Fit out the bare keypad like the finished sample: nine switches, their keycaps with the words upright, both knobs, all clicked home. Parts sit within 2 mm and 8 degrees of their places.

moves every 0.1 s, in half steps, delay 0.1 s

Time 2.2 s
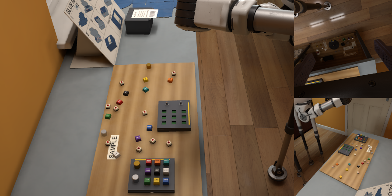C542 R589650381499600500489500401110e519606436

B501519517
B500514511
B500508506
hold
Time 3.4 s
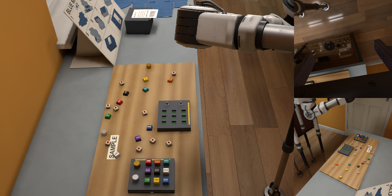C542 R589651372499600500491500400110e517607425

R403540582500528500500
R401538586502528501460
R402538589502528501460
R401538588502528501460
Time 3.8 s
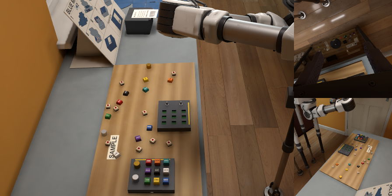C542 R571659387500600500473500404070e507615451

R400536585500528500460e514526671
R400536585500528500460e531522668
R401534588502528501470
R401536588502528501500e555526644
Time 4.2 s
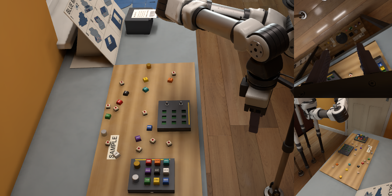C542 R551667404501600499455500411042e509623484

R399536587502528501500e569512635
R399536587501528503500e571520620
R401536586501528503500e566534598
R401538586502528501500
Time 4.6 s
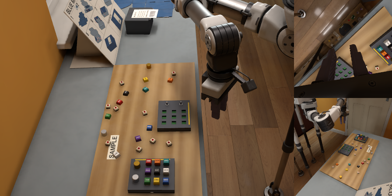C542 R531674421500600500439500421026e521628511

R401540586502528501500
R401542586500528500500
R400544585500528500500
R400544585502528501500
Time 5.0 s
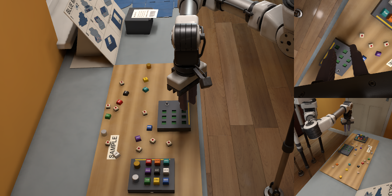C542 R512682438501600500425500434026e533636526

R402548584501528503500
R406554581501528503500
R408562578502528501500
R415570572502526501500
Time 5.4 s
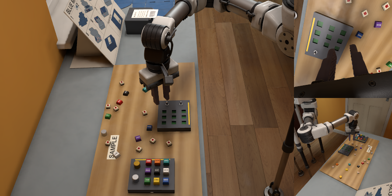C542 R492691455500600499413500450026e541641532

R434572555502522501500
R456568537501518503500
R478548514501512503500
R491524505
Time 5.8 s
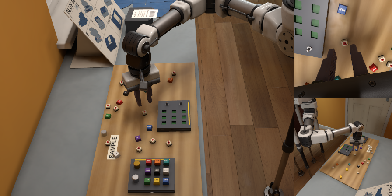C542 R479705467500600500406500465026e542647532

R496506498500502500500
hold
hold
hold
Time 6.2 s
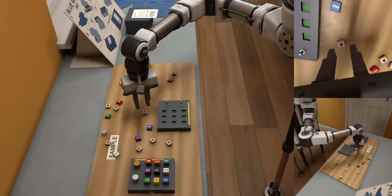C542 R478708467500600500405500467026e541649532

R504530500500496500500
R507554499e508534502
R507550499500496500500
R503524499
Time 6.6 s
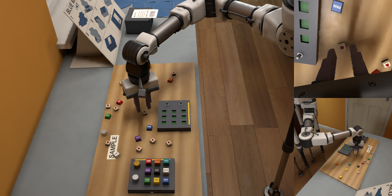C542 R478713467500600500406500466026e542651532

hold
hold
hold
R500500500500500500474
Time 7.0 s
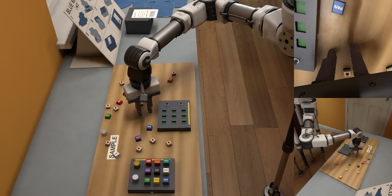C542 R479716467500600500406500465026e542653532

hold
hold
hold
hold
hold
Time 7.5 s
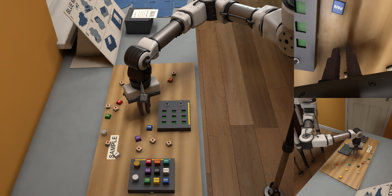C542 R479716467500600500406500465005e542653532

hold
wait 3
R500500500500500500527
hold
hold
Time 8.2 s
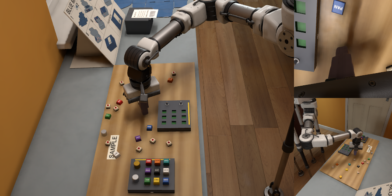C542 R479716467500600500406500465000e542653532

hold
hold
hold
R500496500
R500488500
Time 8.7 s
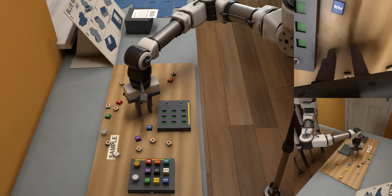C542 R479716467500600500406500465027e542653532

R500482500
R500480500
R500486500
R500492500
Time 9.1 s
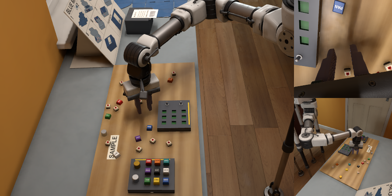C542 R479713467500600500406500465027e542652532

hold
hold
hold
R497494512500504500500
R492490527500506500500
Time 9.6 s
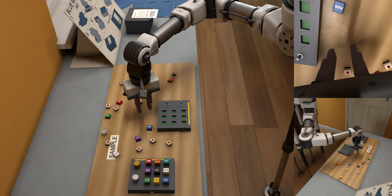C542 R479712467500600500406500465027e542651532

R486490549500510500500
R482496560500514500500
R482504560500514500500
R486508549500510500500
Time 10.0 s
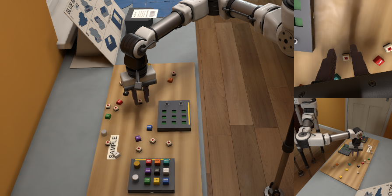C542 R476711477500600500404500473027e545650534

R492510527500506500500
R497506510
R499504502
hold
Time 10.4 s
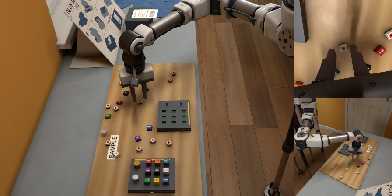C542 R474712482500600500403500476027e548651536

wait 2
R501512498
R499522497
R499522497
R500512500
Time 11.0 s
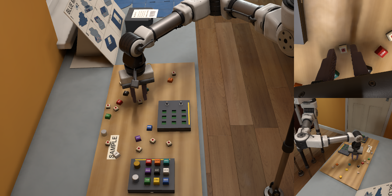C542 R474714482500600500403500476027e547652536

hold
hold
R500500500500500500473
hold
hold
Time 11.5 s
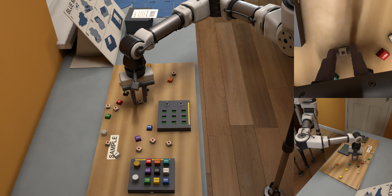C542 R474716482500600500403500476027e547652535

hold
hold
hold
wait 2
R500488500
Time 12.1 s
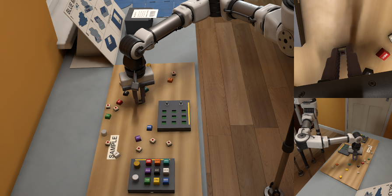C542 R474716482500600500403500476013e547652535

R504476497500502500500
R523460480500512500500e506490505
R548454461500522500500
R575462436500532500500
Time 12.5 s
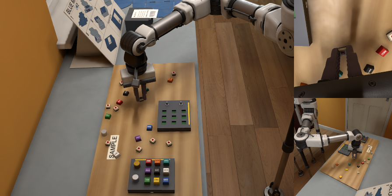C542 R477710479500600500402500481013e548651536

R589480425500536500500
R582500431498530499500
R562510450499522497500
R533510473499512497500
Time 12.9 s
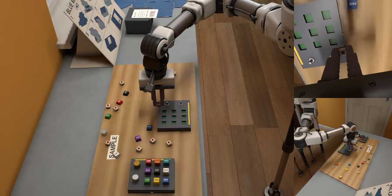C542 R493707466499600500400499502013e550650537

R511506490
R501502498
hold
hold
R500508500500502500500
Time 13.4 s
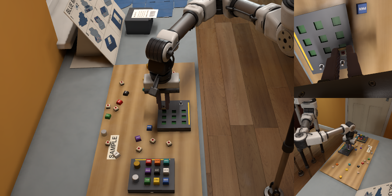C542 R496708464500600500400500506013e550651537

R502518501
R502522501
R500520500
R500522500
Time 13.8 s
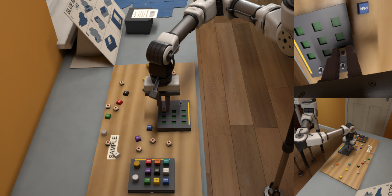C542 R496711464500600500400500507013e550652537

R500524500
R500520500
R501516498
R501506498e499510497
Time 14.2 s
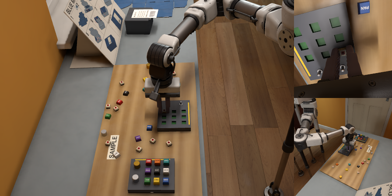C542 R496713464500600500400500507013e550653537

R501496498
R501494498
hold
hold
R501498498500500500510
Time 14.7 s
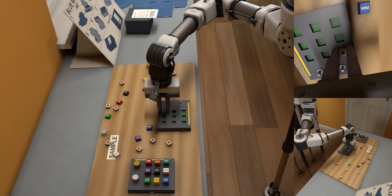C542 R496713464500600500400500507013e550654537

R500500500500500500509
hold
R500500500
hold
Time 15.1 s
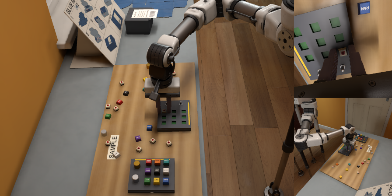C542 R496713464500600500400500507023e550654537

R500498500
R500486500
R500472496500498500504
R500470471500486500500
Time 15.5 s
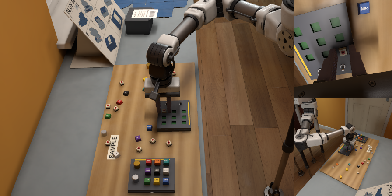C542 R496712464500600500400500507022e550653537

R503478442500474500500
R505490416500462500500
R505498405500458500500
R506504399500454500500e427506443
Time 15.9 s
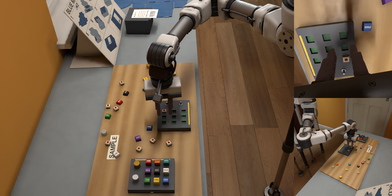C542 R496707455500600500400500491026e543650533

R507512401500456500500e429512435
R507520417500462500500
R505524438500470500500
R501518465498480499500
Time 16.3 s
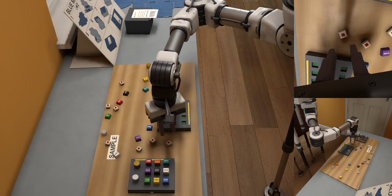C542 R498709436500600501407500463026e529652521

R501512485
hold
hold
hold
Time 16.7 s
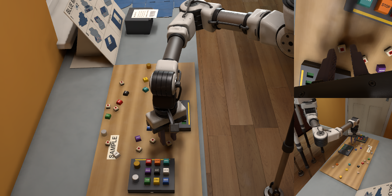C542 R498712431500600500411500454026e526653518

R501512503500502500500
R500524504
R500522504500502500500
R501512503
